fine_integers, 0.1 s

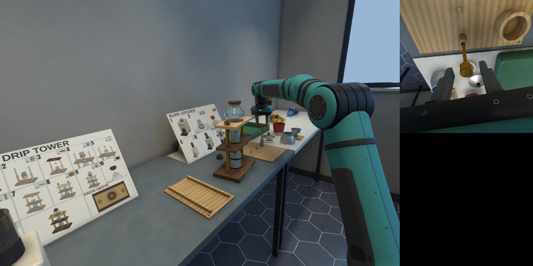R 556 -713 148, -1 -24 -97, 100 -3 0, 46. Camera 263 397 443, 54 -79 -29, -83 -55 -6
55575,-71313,14848,21206,20672,-2594,4573

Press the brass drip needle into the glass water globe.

55582,-71328,14825,21202,20673,-2592,1393
